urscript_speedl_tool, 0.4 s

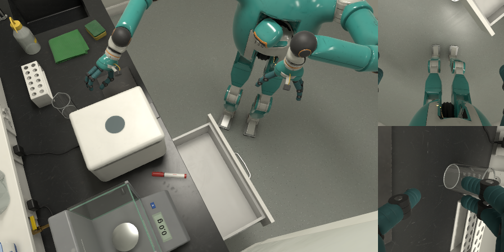R -378 994 650, -54 68 -50, -52 -73 -44, 44, tips 0 -31 145, 12 30 147, -12 30 147. L 326 862 552, 0 100 0, -95 0 32, 126, tips 0 75 145, 12 -74 147, -12 -74 147. Camera 1398, 0 90 43, 100 -1 0

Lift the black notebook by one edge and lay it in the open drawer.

speedl(in_tool([-0.022, 0.001, 0.127, 0.42, -0.05, 0.02]), a=5) # right
rq_move(165) # right
set_thumb([0.000, 0.000, 0.000]) # right
set_index([0.000, 0.000, 0.000]) # right
set_middle([0.000, 0.000, 0.000]) # right
speedl(in_tool([0.000, 0.000, 0.000, 0.00, 0.00, 0.00]), a=5) # left
rq_move(0) # left
set_thumb([0.000, 0.000, 0.000]) # left
set_index([0.000, 0.000, 0.000]) # left
set_middle([0.000, 0.000, 0.000]) # left
